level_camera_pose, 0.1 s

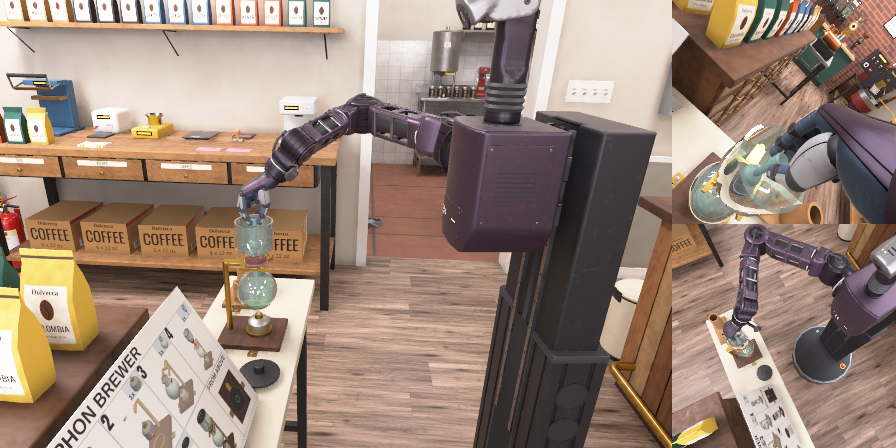R -182 384 990, -3 100 0, -100 -3 -2, 8, tips 13 28 104, 20 48 106, 5 49 105, -9 36 47, -18 35 43. Base. Camera 706, 1 37 93, 100 -2 0
R454596498497600500400497498008t500500500i500500500m500500500r500500500l500500500 B500500500

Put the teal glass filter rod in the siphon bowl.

R454600498497600500400497498000t502513496i498492497m500494498
